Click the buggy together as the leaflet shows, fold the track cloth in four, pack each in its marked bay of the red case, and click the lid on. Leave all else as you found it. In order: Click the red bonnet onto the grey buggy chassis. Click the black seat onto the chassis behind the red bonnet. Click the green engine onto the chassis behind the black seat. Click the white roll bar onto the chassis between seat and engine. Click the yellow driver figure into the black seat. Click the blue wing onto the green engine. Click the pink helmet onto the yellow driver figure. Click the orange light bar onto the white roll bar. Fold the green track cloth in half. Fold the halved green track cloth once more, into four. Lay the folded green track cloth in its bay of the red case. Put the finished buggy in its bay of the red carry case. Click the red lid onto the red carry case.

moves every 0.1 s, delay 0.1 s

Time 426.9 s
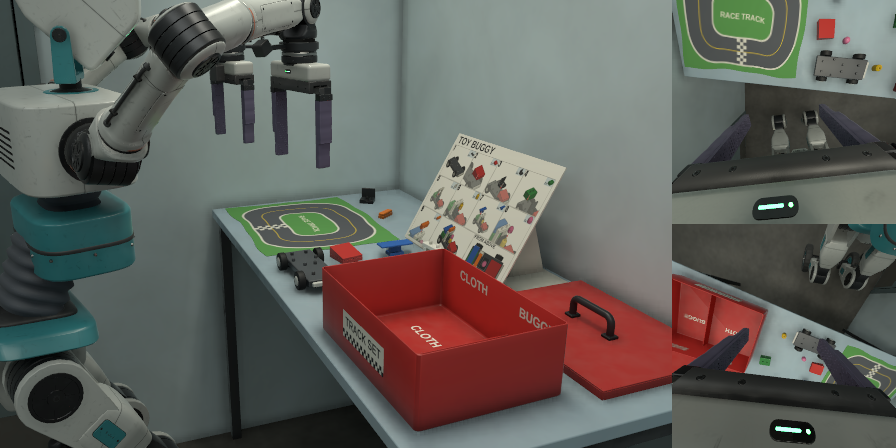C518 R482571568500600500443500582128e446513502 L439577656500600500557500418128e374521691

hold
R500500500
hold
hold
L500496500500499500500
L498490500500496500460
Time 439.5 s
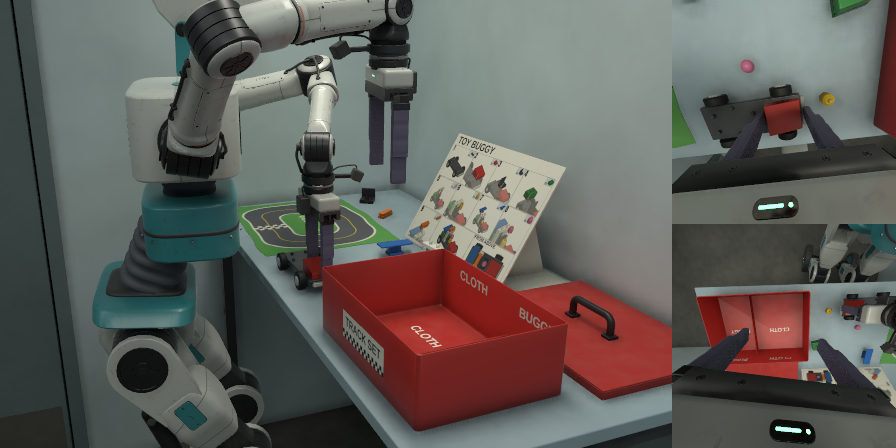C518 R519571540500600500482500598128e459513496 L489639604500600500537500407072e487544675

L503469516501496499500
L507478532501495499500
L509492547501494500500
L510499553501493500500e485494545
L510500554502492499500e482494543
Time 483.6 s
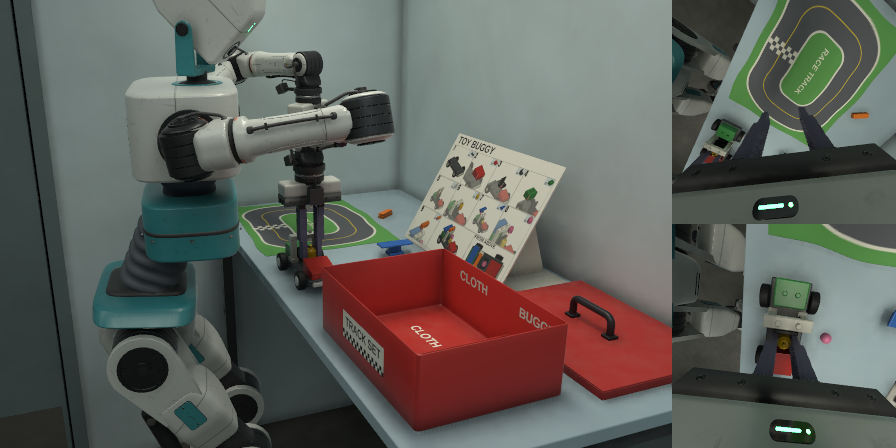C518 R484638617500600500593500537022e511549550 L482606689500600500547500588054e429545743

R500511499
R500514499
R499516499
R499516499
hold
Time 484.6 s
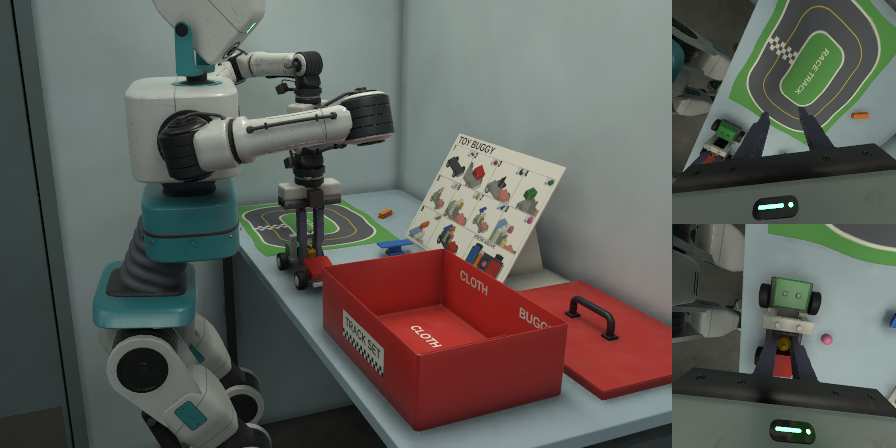C518 R484639617500600500593500537022e511549550 L482606689500600500547500588054e429545743

hold
hold
hold
R500494500 L505500497500501499540
R500486500 L513500492500503499540
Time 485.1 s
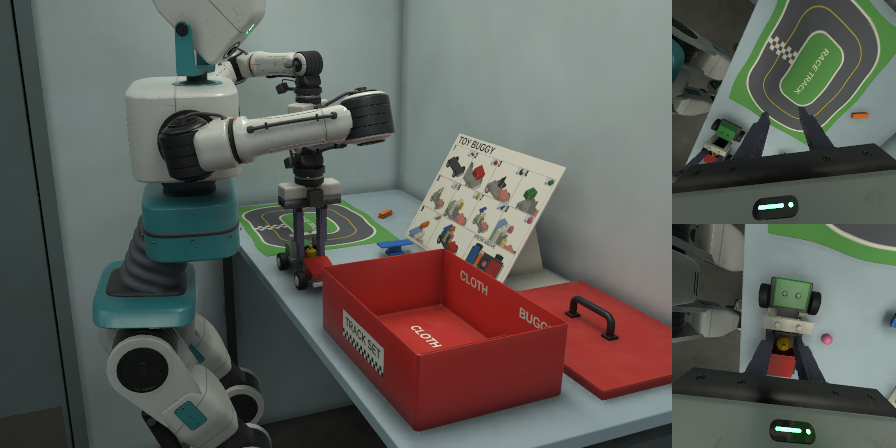C518 R484638617500600500593500537036e511549550 L483606689501600500548500588054e430544742

R500474500 L524500484500507500540
R500463500500502500500 L533501478500512501540
R501455499500505500500 L540500474500517500539
R502451497500508500500 L543500471500521499500e544488474
R505454488500510501500 L544500471500523499500e543491471
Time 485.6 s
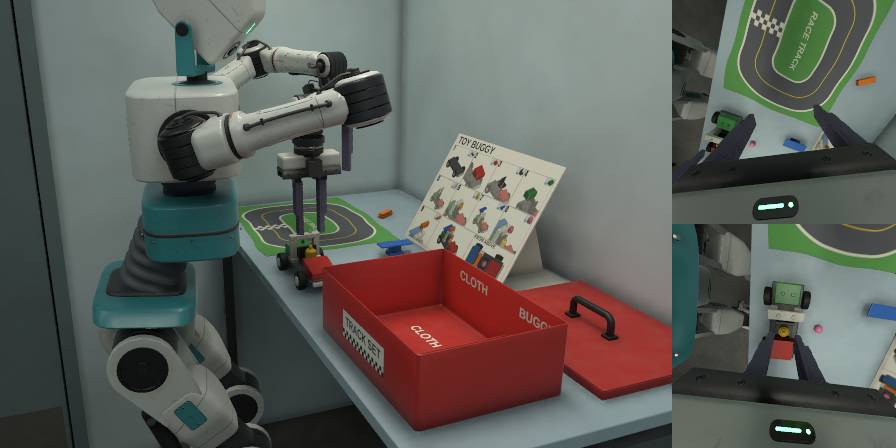C518 R484617616501600500595499531036e508538546 L501606676500600500569500573108e451538732

R509462477500512501500 L545500471500523499500e541496469
R514478465500514500500 L545501471500522499500e539500467
R517492456499515500500 L544504471500521499500e536502466
R518498452499515501500 L543512473500518499500
R519500452499515500500e481506448 L539523476500514499500
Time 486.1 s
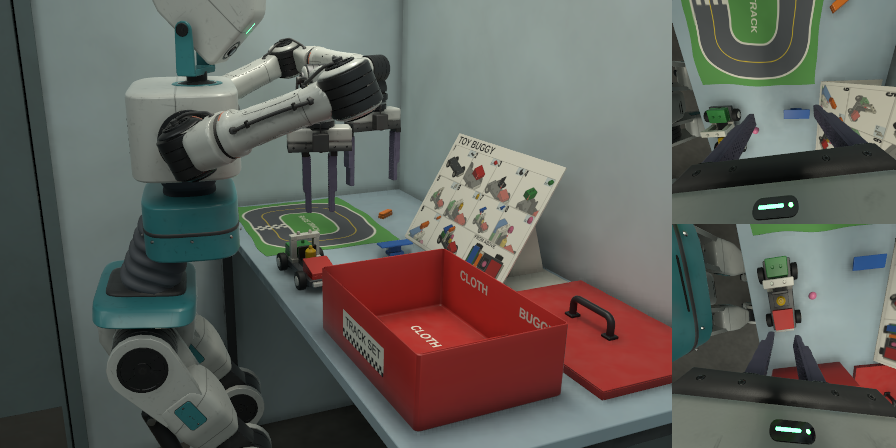C518 R492606596500600501600500505036e501536521 L525608660499600500592501540108e472539713

R519501452499515500500 L530536481500508499500
R519500453499515500500 L521544488
R519500453499514500500 L512546494
R519500453500512500500 L505544499
R518500456499510500500 L501532500
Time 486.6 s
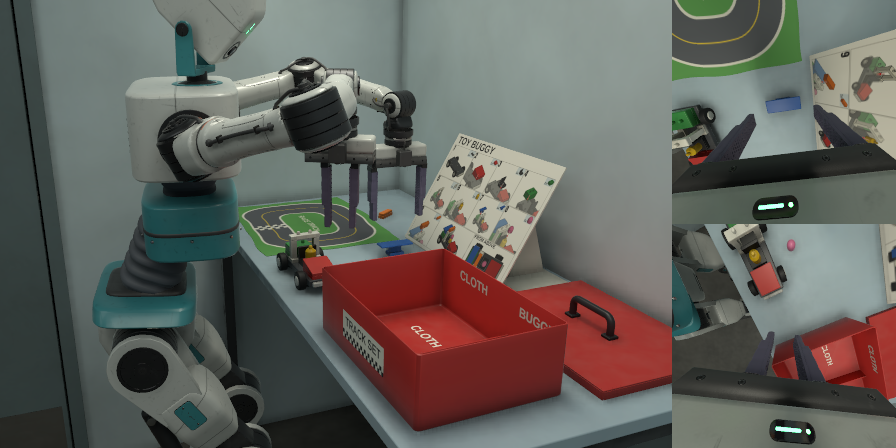C518 R502606570500600501597501478036e486543496 L535631654500600500594500533108e481551704

R515501461499508500500 L500520500
R511500472499506500500 L500509500
R507500483 L500503500
R504500493499501499500
hold
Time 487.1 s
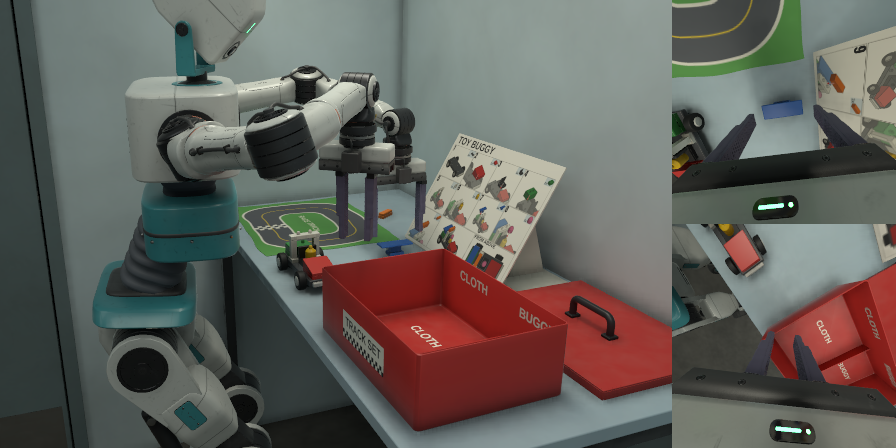C518 R507606556500600500595500469036e478549488 L535636654500600500594500533108e481553704

R500500500
hold
hold
L500503500
L499508501
L499516501
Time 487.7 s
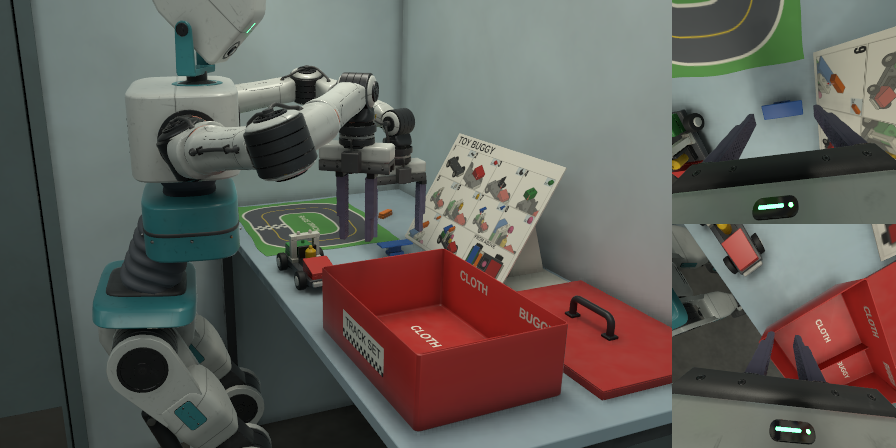C518 R507606556500600500595500469036e478548488 L535637654500600500594500533108e481554704

L499520500
L499516500500499500500
L499510500500499500460
L499505500500500500460
L500502500500500500460
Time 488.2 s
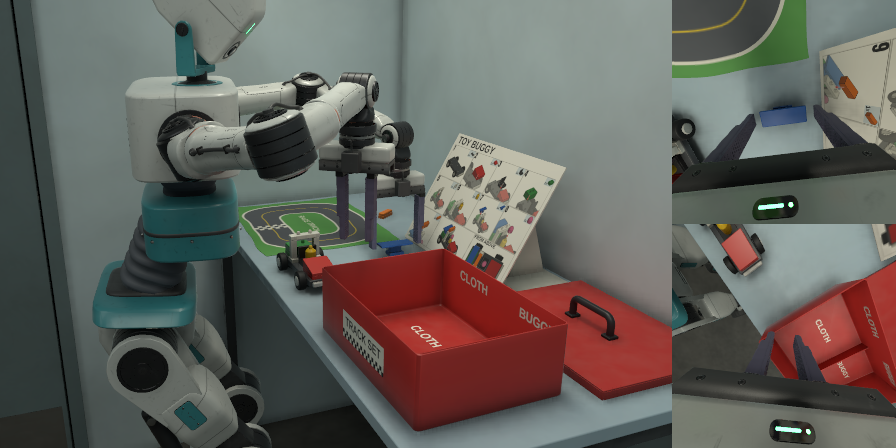C518 R507606556500600500595500469036e478548488 L534645654500600500594500534108e482558704

hold
L500500500500500500460
L500500500500500500490
L500500500500500500490
L500500500500500500490
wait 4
L500494500
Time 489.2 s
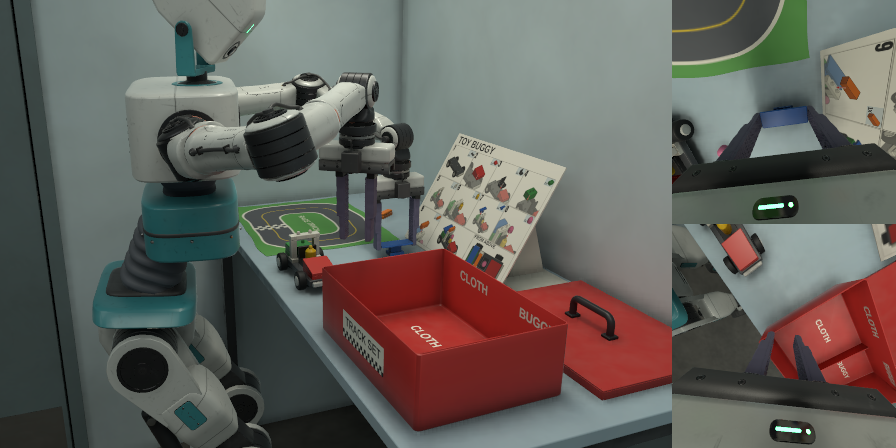C518 R507606556500600500595500469036e478548488 L534645654500600500594500534082e482558704

L500486500
L500473500
L498463500
L491458497e493475505
L481460493e491473506
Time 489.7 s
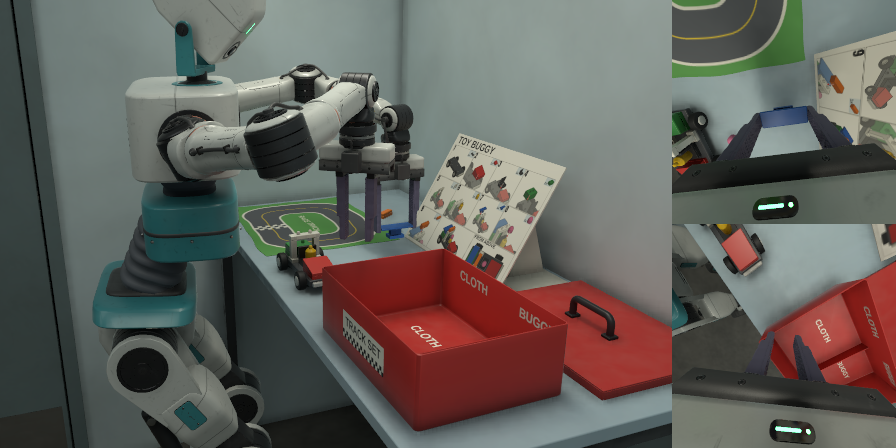C518 R507606556500600500595500469036e478548488 L533629653501600500594499534082e479549706

L467475489500499500500
L456491485
L452498483
L451500483
L451501483499499502500
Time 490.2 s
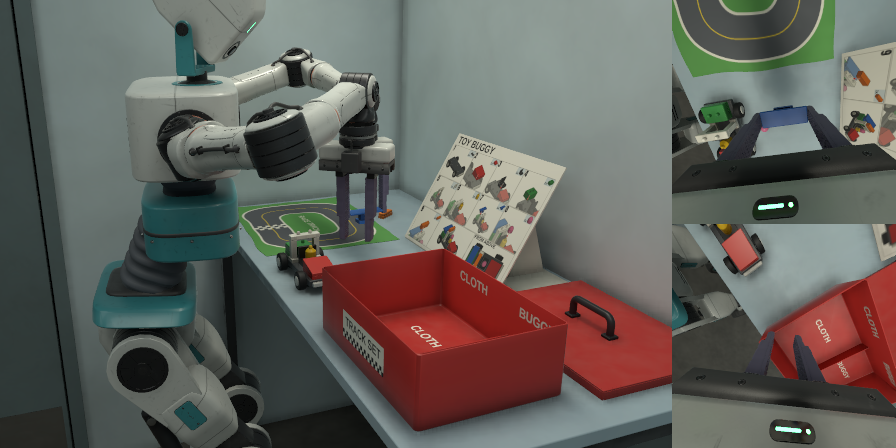C518 R507606556500600500595500469036e478548488 L510623646501600500594499535082e474542711

L451500483
L451501482500499501500e498490499
L451501482
L455502484
L461504487
